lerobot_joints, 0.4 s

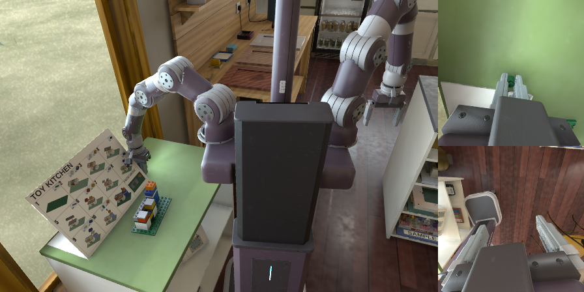R joints 46 16 12 128 0 25 -46, 262 -397 305, 0 0 -100, 0 -100 0, 94. L joints 65 63 49 39 0 29 -79, 245 581 18, 0 -1 -100, -24 -97 1, 15. Torso joints 819. Base. Camera -762 56 945, 79 13 -60, 12 -99 -5
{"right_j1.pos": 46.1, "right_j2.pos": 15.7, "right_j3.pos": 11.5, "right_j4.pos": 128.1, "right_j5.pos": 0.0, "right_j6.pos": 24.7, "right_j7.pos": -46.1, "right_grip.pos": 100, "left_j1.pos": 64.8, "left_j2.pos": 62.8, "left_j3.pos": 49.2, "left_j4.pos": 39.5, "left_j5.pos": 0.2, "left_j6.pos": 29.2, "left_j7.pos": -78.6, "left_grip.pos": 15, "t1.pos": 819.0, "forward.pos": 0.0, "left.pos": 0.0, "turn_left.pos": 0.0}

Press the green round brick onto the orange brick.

{"right_j1.pos": 46.1, "right_j2.pos": 15.8, "right_j3.pos": 11.5, "right_j4.pos": 128.1, "right_j5.pos": 0.0, "right_j6.pos": 24.7, "right_j7.pos": -46.1, "right_grip.pos": 100, "left_j1.pos": 64.5, "left_j2.pos": 61.2, "left_j3.pos": 49.9, "left_j4.pos": 40.5, "left_j5.pos": 0.2, "left_j6.pos": 29.0, "left_j7.pos": -78.3, "left_grip.pos": 0, "t1.pos": 819.0, "forward.pos": 0.0, "left.pos": 0.0, "turn_left.pos": 0.0}
